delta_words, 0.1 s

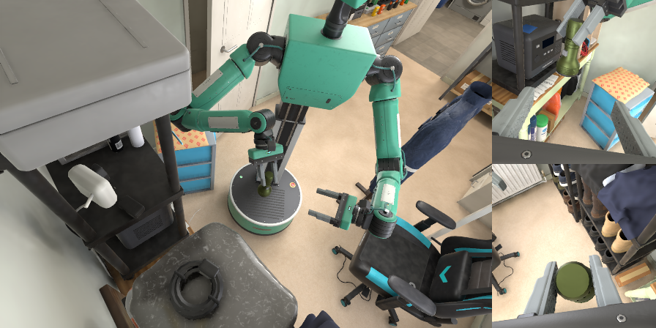R 179 760 478, 23 76 -61, -94 0 -35, 34. L 344 773 413, -86 27 43, 45 1 89, 85. Camera 2021, 11 81 58, 99 -13 0

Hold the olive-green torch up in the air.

R right 61 up 22 near 23 tipnear 1 cw 1 close 10 L right 1
